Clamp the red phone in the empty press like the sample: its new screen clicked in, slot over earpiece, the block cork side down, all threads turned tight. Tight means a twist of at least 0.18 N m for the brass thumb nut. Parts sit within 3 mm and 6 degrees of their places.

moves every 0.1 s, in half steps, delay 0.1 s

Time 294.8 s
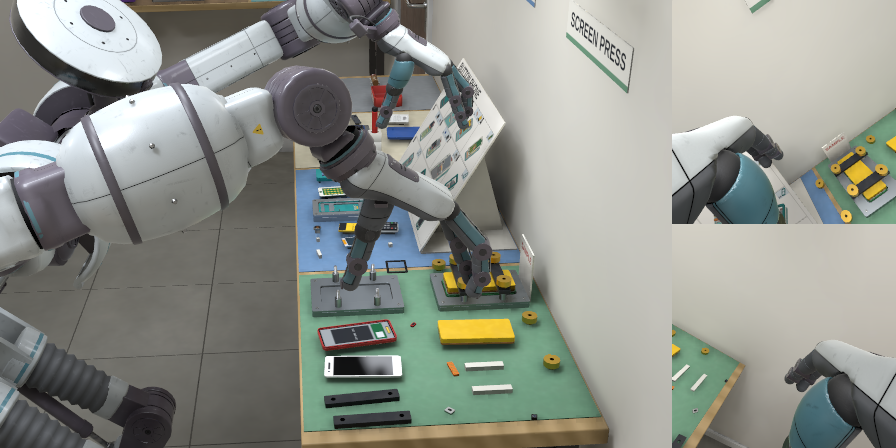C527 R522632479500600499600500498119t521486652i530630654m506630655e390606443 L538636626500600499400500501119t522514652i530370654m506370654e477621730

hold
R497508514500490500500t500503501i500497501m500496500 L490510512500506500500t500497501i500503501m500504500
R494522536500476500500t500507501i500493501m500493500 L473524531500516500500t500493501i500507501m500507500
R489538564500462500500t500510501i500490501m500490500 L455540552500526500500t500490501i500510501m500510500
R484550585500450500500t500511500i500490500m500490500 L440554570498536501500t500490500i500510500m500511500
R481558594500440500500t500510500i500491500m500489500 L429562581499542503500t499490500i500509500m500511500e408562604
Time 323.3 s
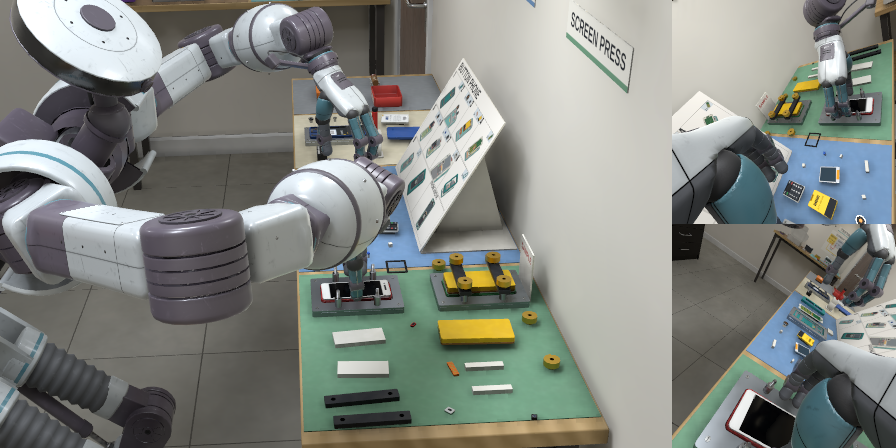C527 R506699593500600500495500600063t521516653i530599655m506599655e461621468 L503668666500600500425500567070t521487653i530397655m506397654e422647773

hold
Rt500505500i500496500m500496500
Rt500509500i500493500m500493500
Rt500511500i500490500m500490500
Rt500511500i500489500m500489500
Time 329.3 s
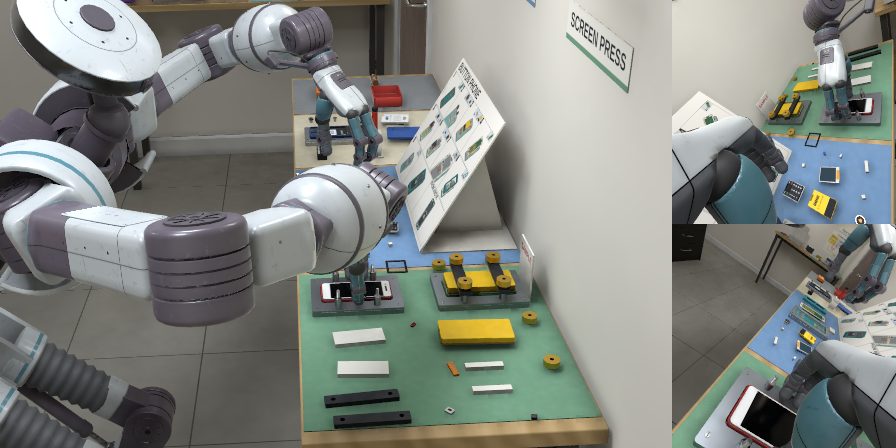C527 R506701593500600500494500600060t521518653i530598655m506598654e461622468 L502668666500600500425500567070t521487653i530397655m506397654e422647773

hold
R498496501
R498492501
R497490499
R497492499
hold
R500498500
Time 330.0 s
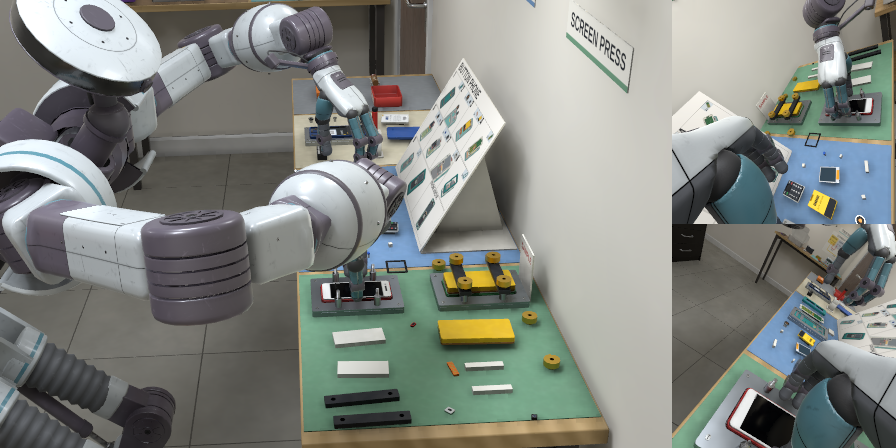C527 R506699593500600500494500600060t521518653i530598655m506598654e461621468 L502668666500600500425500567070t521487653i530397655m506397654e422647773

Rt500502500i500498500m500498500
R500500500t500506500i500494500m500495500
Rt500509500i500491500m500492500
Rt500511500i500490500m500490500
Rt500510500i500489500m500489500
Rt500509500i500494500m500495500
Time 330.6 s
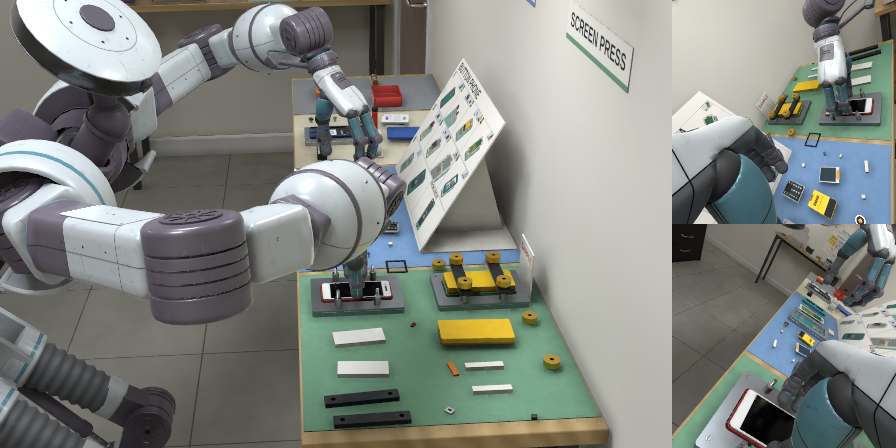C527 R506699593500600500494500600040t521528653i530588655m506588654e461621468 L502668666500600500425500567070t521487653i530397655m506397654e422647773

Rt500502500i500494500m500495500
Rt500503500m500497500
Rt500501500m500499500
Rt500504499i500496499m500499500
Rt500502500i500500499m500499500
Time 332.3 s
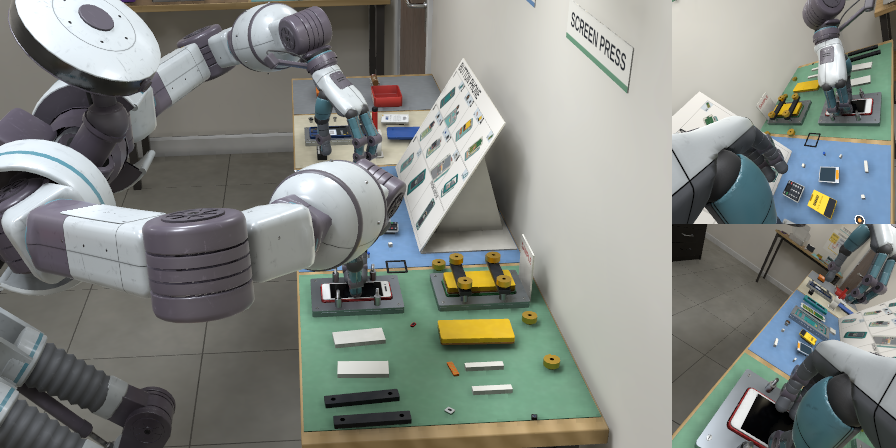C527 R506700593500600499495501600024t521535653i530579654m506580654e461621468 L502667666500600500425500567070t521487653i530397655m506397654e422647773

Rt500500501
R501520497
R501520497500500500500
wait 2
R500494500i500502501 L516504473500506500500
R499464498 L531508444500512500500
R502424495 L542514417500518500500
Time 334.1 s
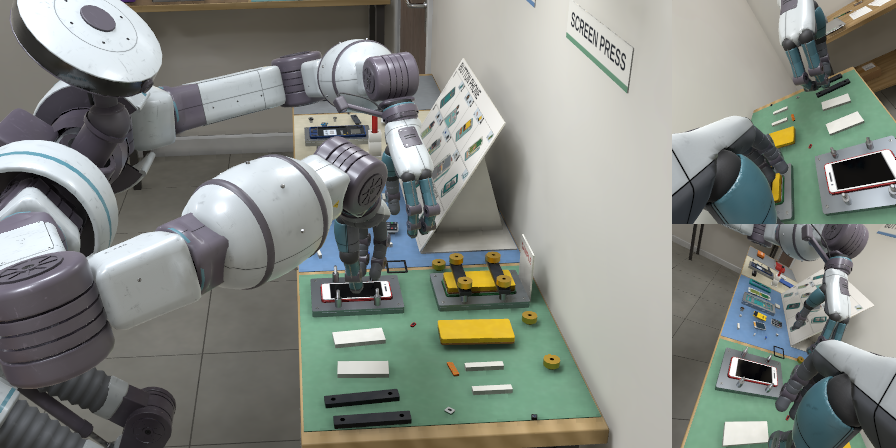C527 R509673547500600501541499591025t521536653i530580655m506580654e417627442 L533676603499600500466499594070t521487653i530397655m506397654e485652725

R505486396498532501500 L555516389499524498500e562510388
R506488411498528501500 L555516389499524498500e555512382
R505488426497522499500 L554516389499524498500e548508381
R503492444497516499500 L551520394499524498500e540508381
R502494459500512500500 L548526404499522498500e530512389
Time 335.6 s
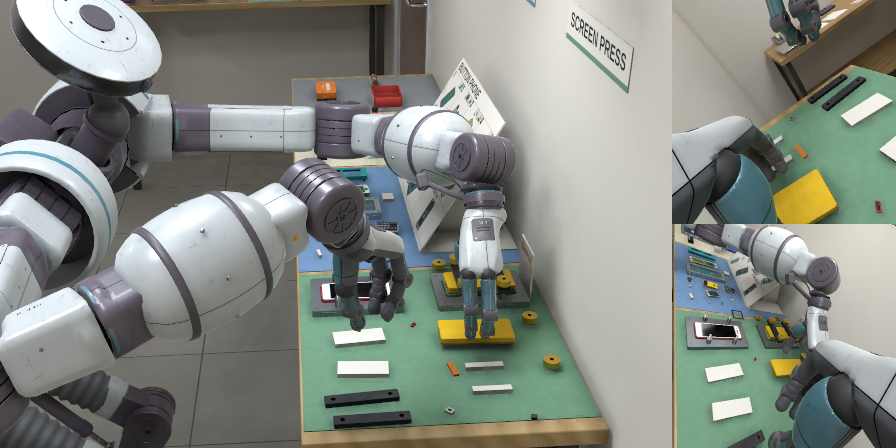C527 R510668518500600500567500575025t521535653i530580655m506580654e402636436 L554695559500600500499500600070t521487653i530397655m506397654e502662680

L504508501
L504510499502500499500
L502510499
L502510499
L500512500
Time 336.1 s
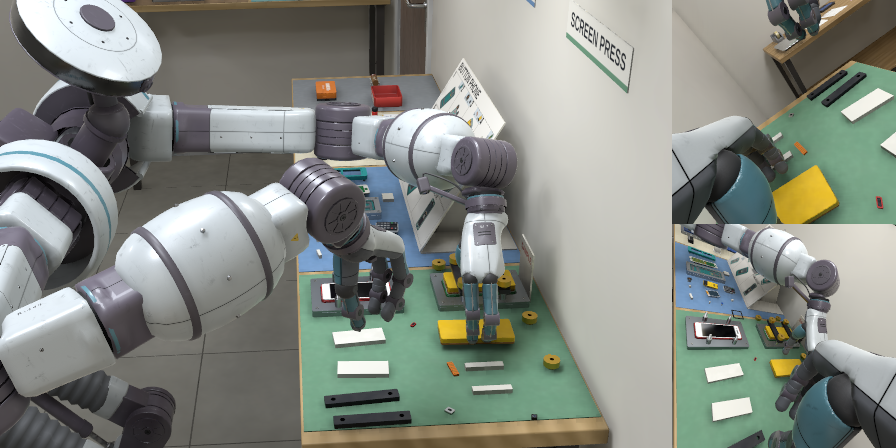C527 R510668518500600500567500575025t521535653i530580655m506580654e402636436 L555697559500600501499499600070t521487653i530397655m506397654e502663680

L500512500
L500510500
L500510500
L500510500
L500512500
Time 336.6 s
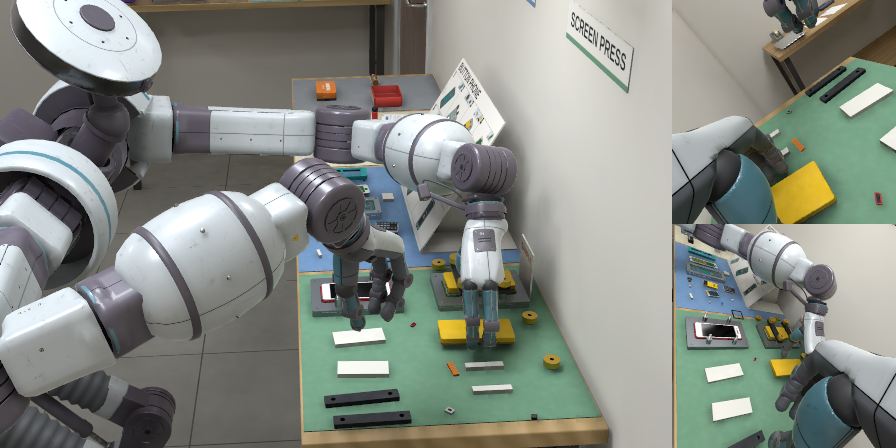C527 R510668518500600500567500575025t521535653i530580655m506580654e402636436 L555700559500600500499500600070t521487653i530397655m506397654e502665680

L500510500
L500510500
L500510500
L500512500
L500510500
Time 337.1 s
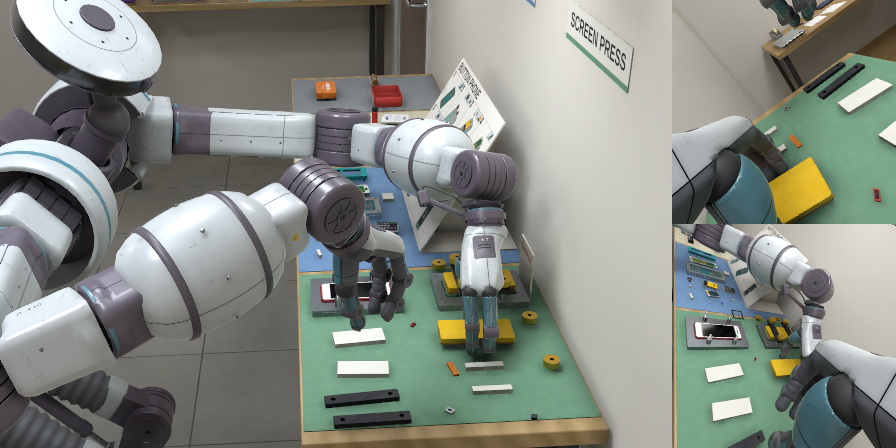C527 R510668518500600500567500575025t521535653i530580655m506580654e402636436 L555703559500600500499500600069t521487653i530397655m506397654e501666680

L500500500m500499500
hold
hold
hold
hold
hold
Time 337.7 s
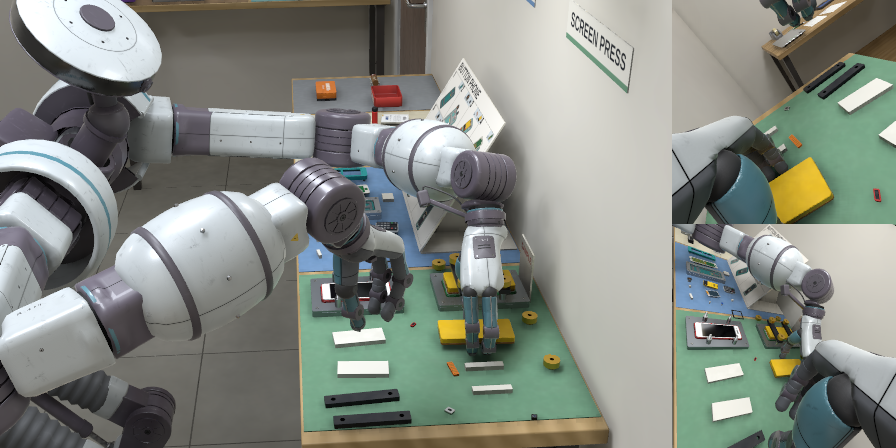C527 R510668518500600500567500575025t521535653i530580655m506580654e402636436 L555703559500600500499500600070t521487653i530397655m506397654e501666680

Lt500497500i500503500m500503500
Lt500495500i500505500m500505500
Lt500495500m500505500
Lt500496500i500505500m500505500
Lt500496500i500505500m500505500
Li500505500m500505500
Lt500496500i500505500m500505500
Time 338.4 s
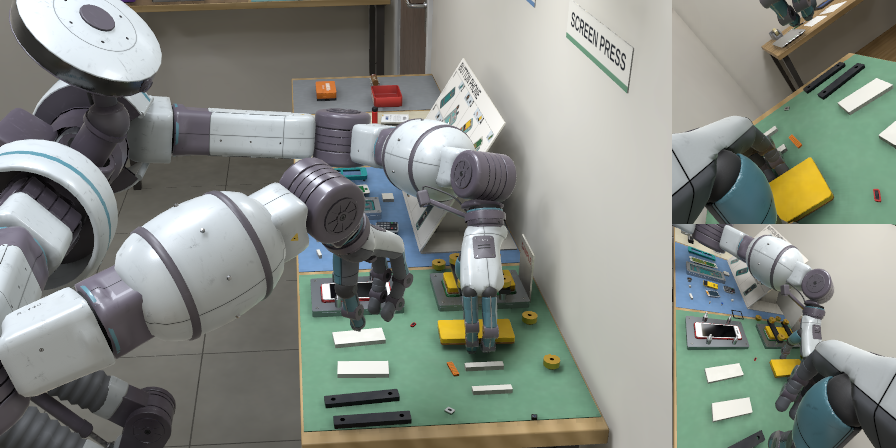C527 R510668518500600500567500575025t521535653i530580655m506580654e402636436 L555703559500600500499500600056t522480653i530403655m506405654e501666680

Lt500501500i500505500m499500500
Li500506500m500499500
Lt500497500i500502500m500501500
Lt500492499i500503499m500503499
Lt501488499i500504499m500504499
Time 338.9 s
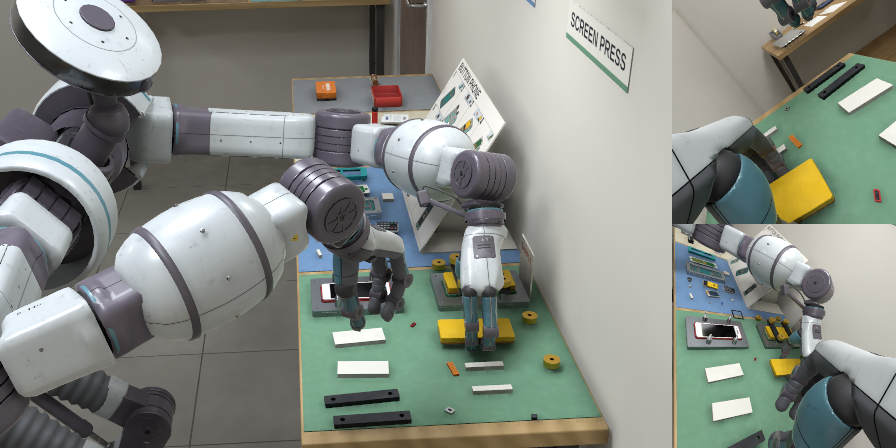C527 R510668518500600500567500575025t521535653i530580655m506580654e402636436 L555703559500600500499500600053t521480653i530407655m506406654e501666680

Li500505499
Li500506499m500504499
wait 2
Ri500501501
Rt500491502i499511502m500493496
Rt500478503i497526503m501478476
Rt500463501i494535500m502474455
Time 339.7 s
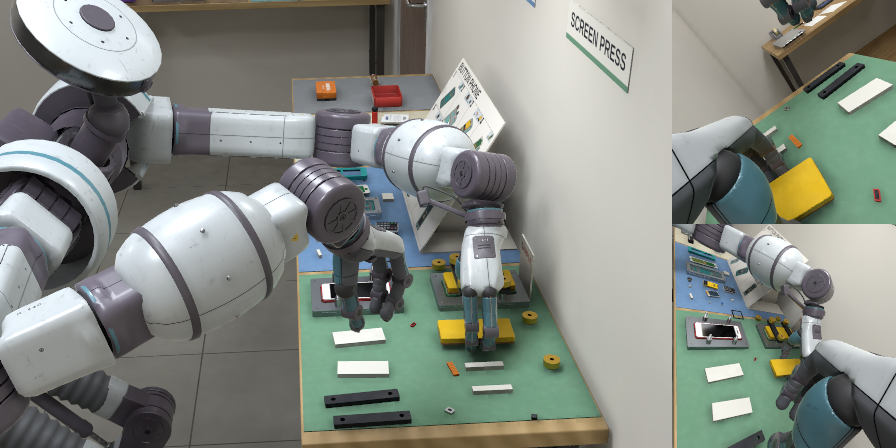C527 R510668518500600500567500575035t521526655i528593657m505569646e402636436 L555703559500600500499500600052t522479653i530407654m506407654e501666680

Rt500462498i493529498m504483452
Rt500474496i495519496m501497470
Rt500487497i498512497m500500487
Ri499508498m500500494
Rm500501495
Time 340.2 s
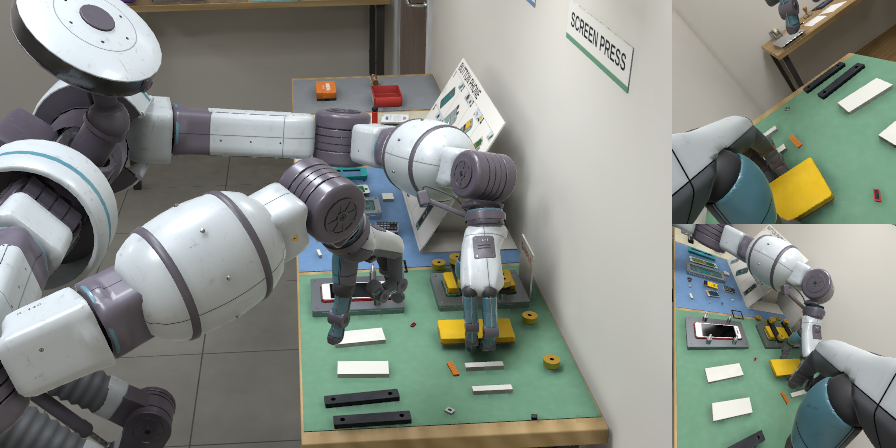C527 R510668518500600500567500575084t521487652i522629653m508553596e402636436 L555703559500600500499500600052t522479653i530407654m506407654e501666680

Rm500501497
Rt500504501i500498501 L501492502
Rt500507501i500495501 L501468502
Rt500510501i500492501 L498440501
Rt500510500i500491500 L496414501e504454499
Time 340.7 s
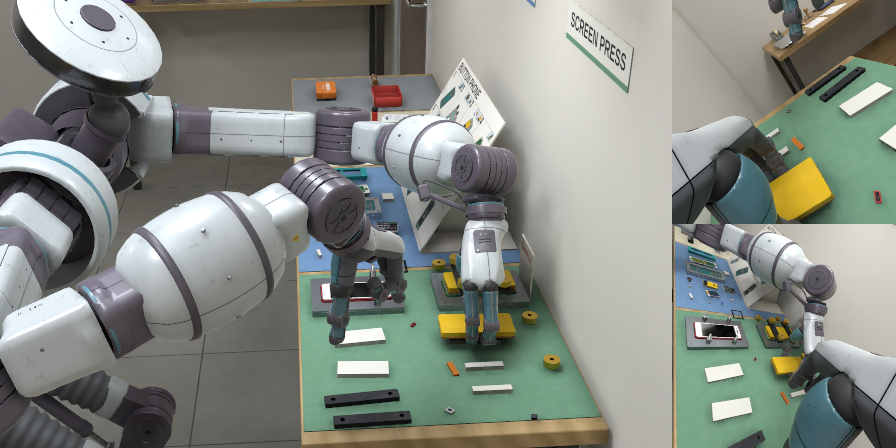C527 R511668518500600500567500575074t521494653i521622654m508554593e402636436 L555696560500600500499500600052t522479653i530407654m506407654e502663680

Rt500510500i500491500 L481408511e500450517
Rt500510500i500491500 L447424536500498500500e492462554
Rt500511500i500490500 L417450558e482484585
Rt500510497i500489497 L402468570498498501500e474496599
Rt501510491i501489492 L397484573499498503500e468506599
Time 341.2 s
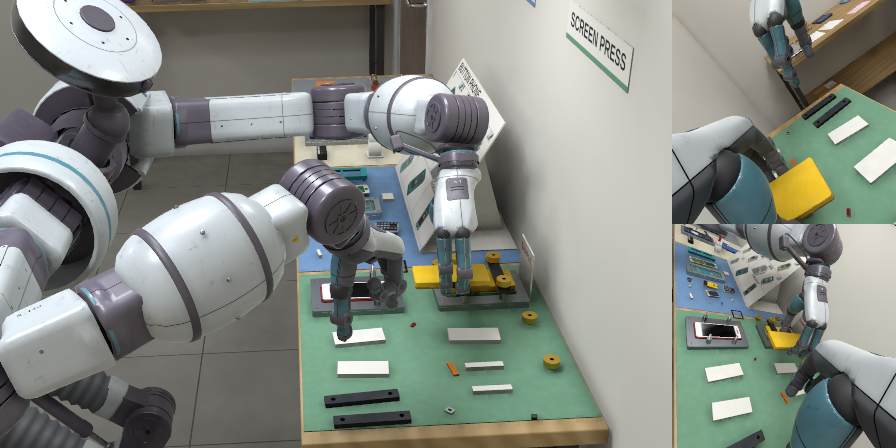C527 R510668518500600500567500575049t521511653i522605654m508554593e402637436 L539679570501600500497500600052t522479653i530407654m506407654e499655695

Rt502510484i502490487 L394498572499498503500e462508601
Rt502509484i502491484 L395506570e459508593
Rt501506489i502492489 L399512568499498504500e457512588
Rt501507495i502492495 L410522562e458514577
Rt500505498i500497499 L428544549
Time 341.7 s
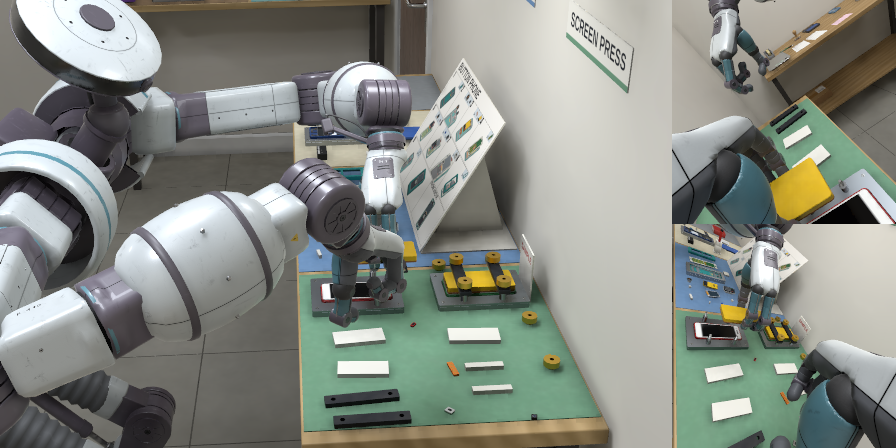C527 R510668518500600500567500575027t524525634i525589635m508554593e402636436 L512681588501600499495501600052t522479653i530407654m506407654e488658720

Rt500505500i500496500 L454558532
Rt500500502i500499500 L478564514501498502500
Rt501499499i501495499m500500497 L493560505
Rt500501499i500498500m500500499 L498548501
Rt500505499i500498500 L500532500e496510506
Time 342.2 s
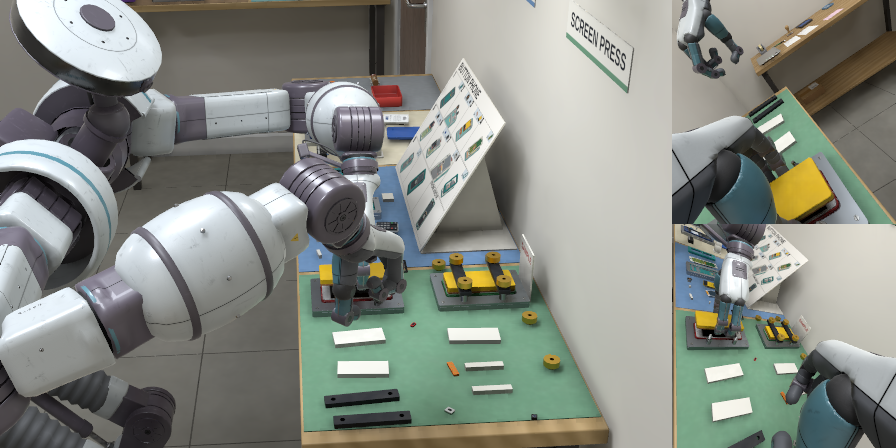C527 R510668518500600500567500575021t524528633i526584635m508554592e402636436 L505696593500600499494501600052t522479653i530407654m506407654e483666727

Rt500502500 L500516500
Rm500500501
Rt500502500
Rt500501500i500498500m500500499 Lt499490499
Rt500501500i500500501m500500501
Rt500501500i500501500m500500501 L503502497500502500500
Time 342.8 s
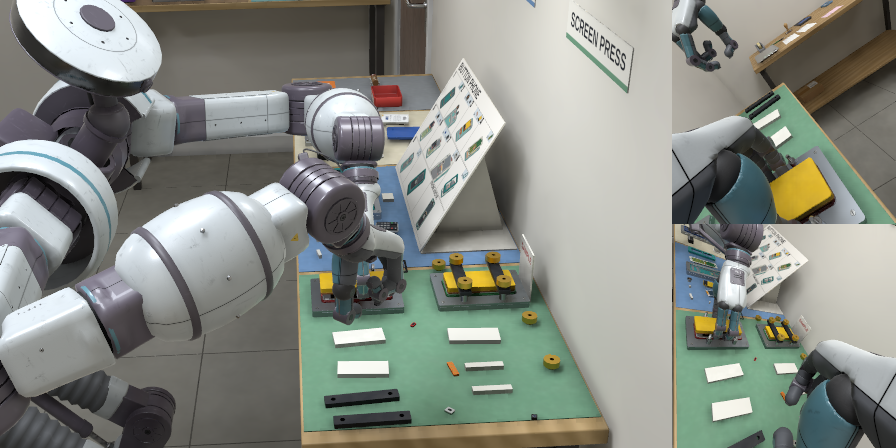C527 R510668518500600500567500575016t524532633i526583635m508554592e402636436 L505698593500600499494501600052t521479653i530407654m506407654e482666727

Ri500501500m500500501 L505504496
L505506496502502499500
L503504497
L501504497
L499504498t501494499i500504500m500502500
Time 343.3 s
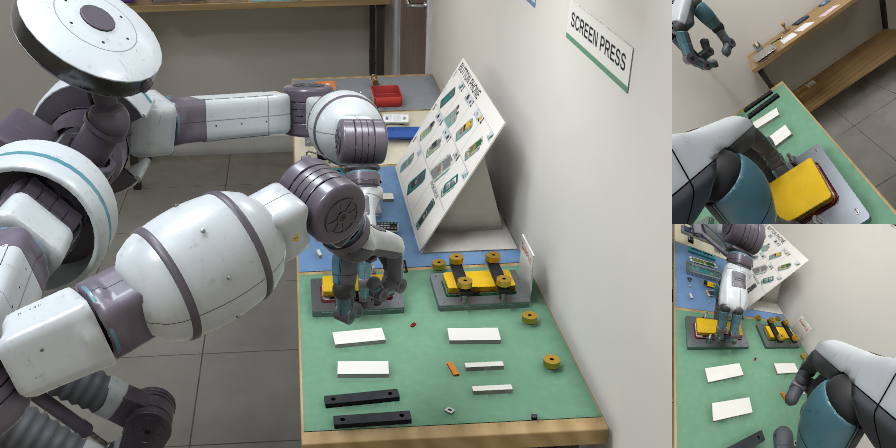C527 R510668518500600500567500575016t525533633i526584635m508554593e402636436 L506700592500600500496500600052t521479653i530407654m506407654e483667726

L500504500t500499500i500501500m500501500
Lt500501500i500499500m500499500
hold
Lt500501500i500498500m500499500
Lt500501500i500498500m500499500
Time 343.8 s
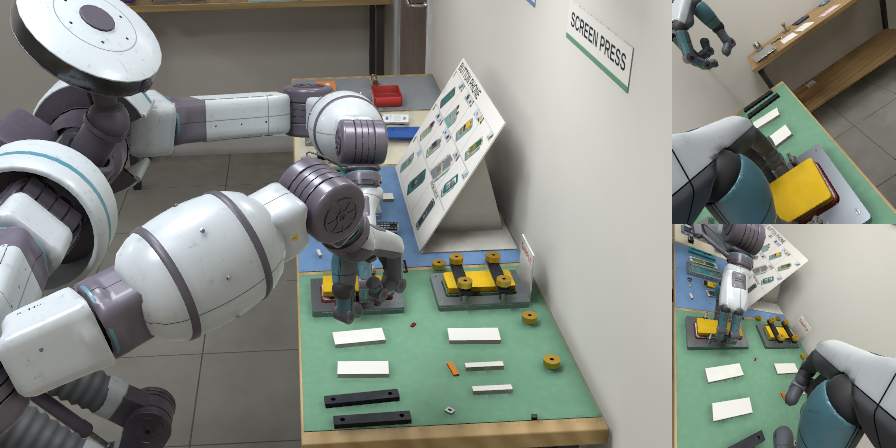C527 R510668518500600500567500575016t525533633i526584635m508554593e402636436 L506700592500600500496500600054t521480653i530406654m505405654e483667725

Lt500505500i500495500m500495500
Lt500506500i500493500m500493500
Li500492500m500493500
Lt501503500i500494500
hold
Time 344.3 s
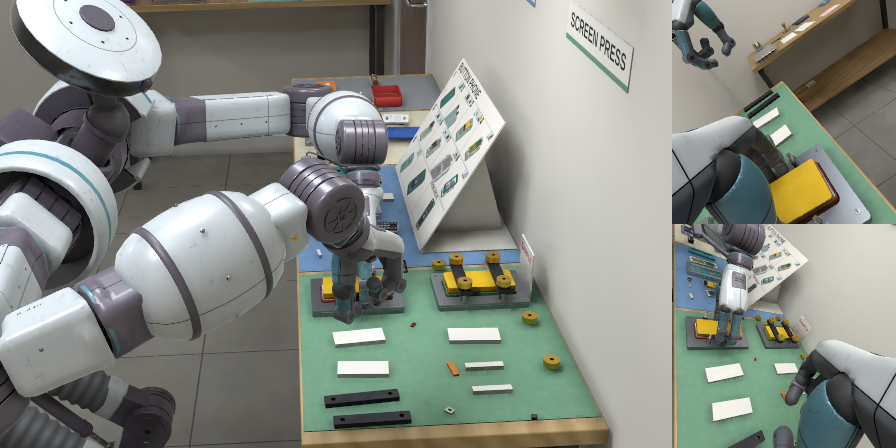C527 R510668518500600500567500575016t525533633i526584635m508554593e402636436 L506700592500600500496500600066t521485653i530399654m505399654e483667726

Lm501498500
Lt501500500i500498500
Lt501495500i500503500m500501500
Lt501491500i500506500m500503500
R499504498500508500500 L498494501t501489499i500507500m500504500
R501512496500526500500 L500470500i500505500
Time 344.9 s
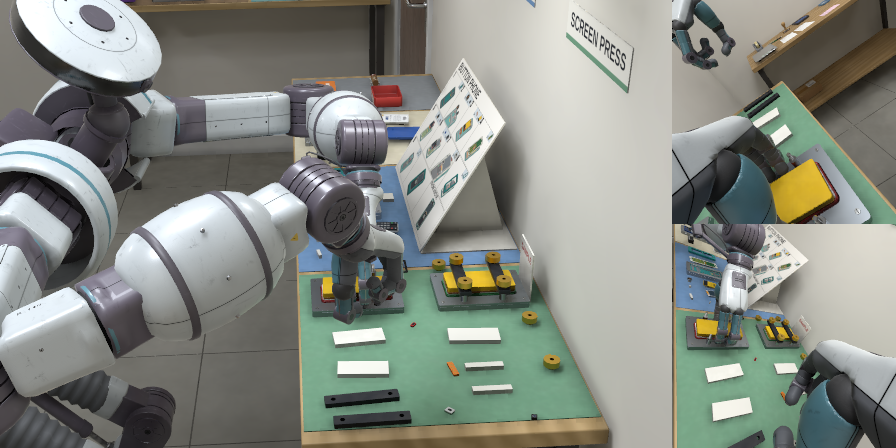C527 R510669518500600500568500573016t525533633i526584635m508554593e402637436 L506699592500600500496500600058t522479653i530402654m506400654e483667725

R501520491500548500500 L500440500t499504500i500499500m500501500
R498526488500566500500 L499416504500498500500t499508500i500497500m500499500
R498526488499568498500 L498416511500496500500e503452501
R500514494497540499500 L500452511t500503500
hold
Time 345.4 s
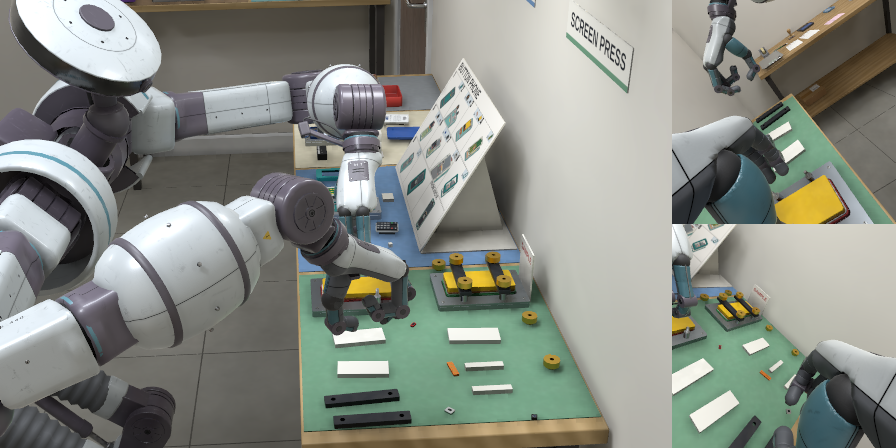C527 R510674516500600501594500533016t525533633i526584635m508554593e397640435 L506682593501600500494500600064t521484653i530400654m506400654e484658726

R503502501
R500502500500500500500
hold
hold
hold
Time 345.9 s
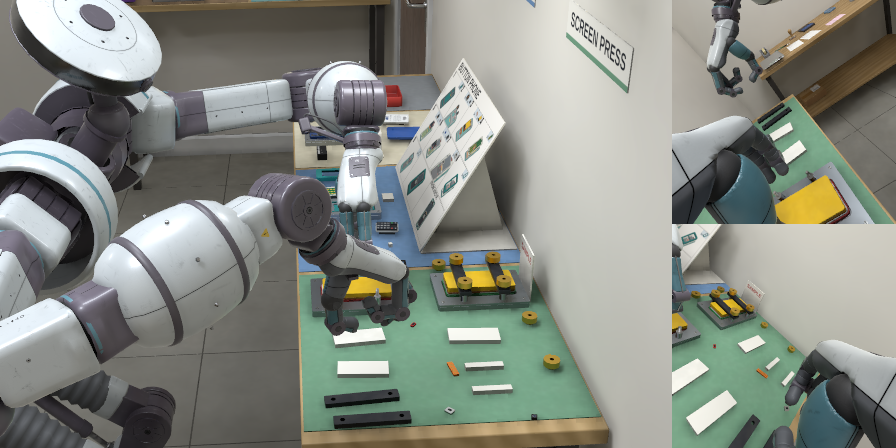C527 R510674516500600500594500533016t525533633i526584635m508554593e397640435 L506682594500600500494500600064t521484653i530400654m506400654e484658726

hold
L501520497t500503500i500497500m500497500
L502538493500502500500
L503546490
L503546490500502500500
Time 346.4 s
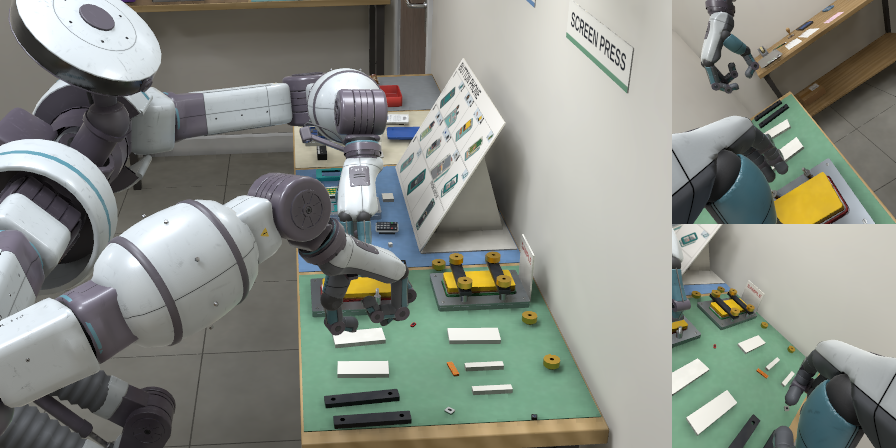C527 R510674516500600500594500533016t525533633i526584635m508554593e397640435 L507689592500600500495500600069t521486653i530398654m506397654e484662725

L502546493500502500500
L501546497e496520501
L502538499e495514504
L500528500
L500516500
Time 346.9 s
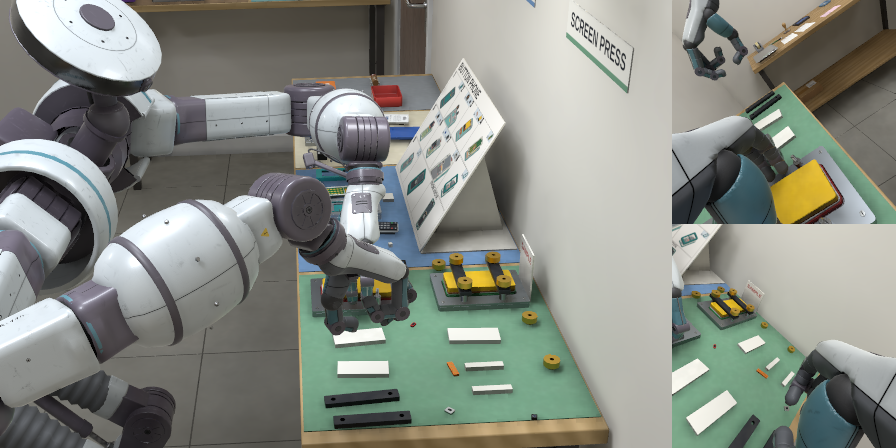C527 R510674516500600500594500533016t525533633i526584635m508554593e397640435 L507700591500600500496500600069t521487653i530397654m506397654e483667725

hold
L500502500
Lt500497500i500502500m500501500
Lt500494500i500505500m500505500
hold
Lt500495500i500505500m500504500
Lt500496500i500505500m500504500
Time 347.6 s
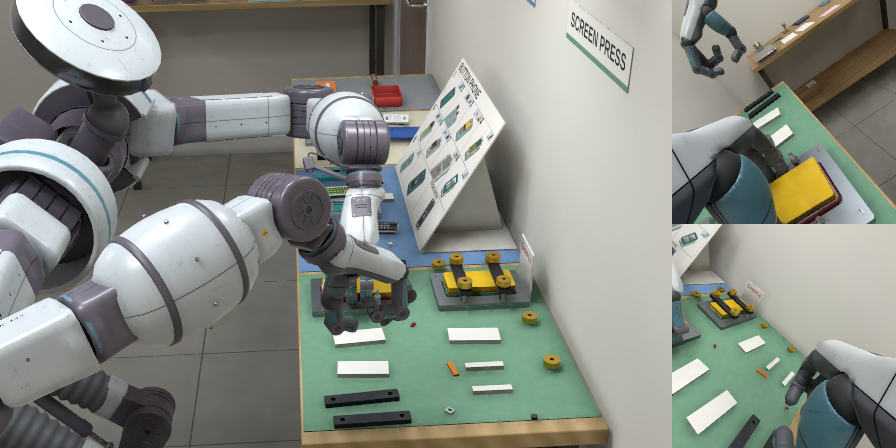C527 R510674516500600500594500533016t525533633i526584635m508554593e397640435 L507700591500600500496500600061t521482653i530401654m506402654e483668725

Lt500496500i500505500m500504500
Lt500496500m500504500
Li500505500m500504500
Lt500501500m500499500
Li500500501
Lt500496500i500501500m500501500
Lt501492500i500503500m500503500
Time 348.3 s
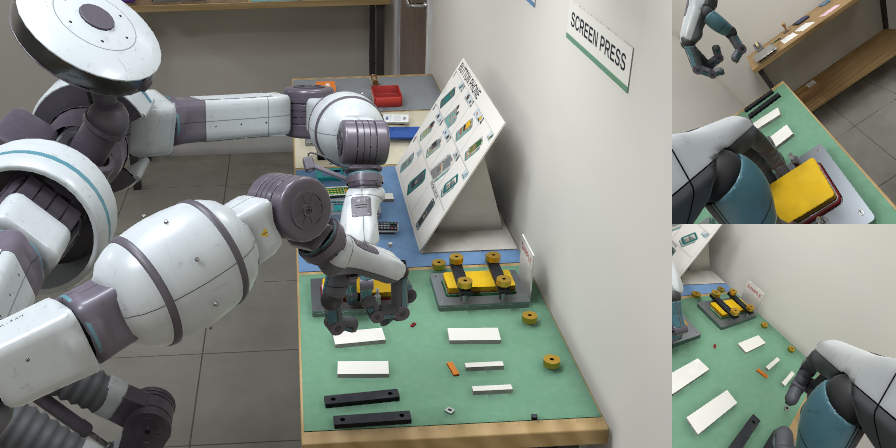C527 R510674516500600500594500533016t525533633i526584635m508554593e397640435 L507700591500600500496500600056t521481653i530406655m506405654e483668725

L500504500t501490499i500505499m500504500
Li500506499
Lt501490499i500507499m500504499
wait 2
L500502500
L500500500
L499498503
hold
